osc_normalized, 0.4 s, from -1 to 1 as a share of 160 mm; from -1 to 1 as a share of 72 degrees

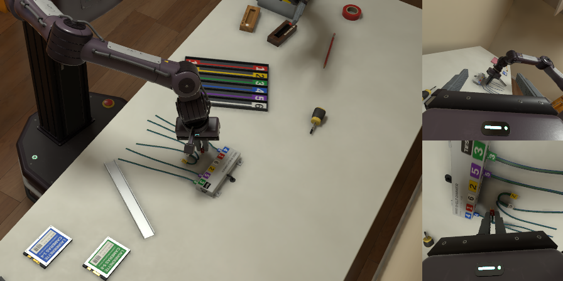R 618 -104 833, 2 26 -97, -81 -56 -16, 9. L 578 231 1097, 37 -93 -7, -83 -36 42, 110. Camera 1349 -1085 2309, -38 52 -76, 76 64 7

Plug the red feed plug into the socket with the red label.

[0.064, 0.019, -0.003, 0.020, -0.119, 0.522, 1.00, 0.000, 0.000, 0.000, 0.000, 0.000, 0.000, -1.00]
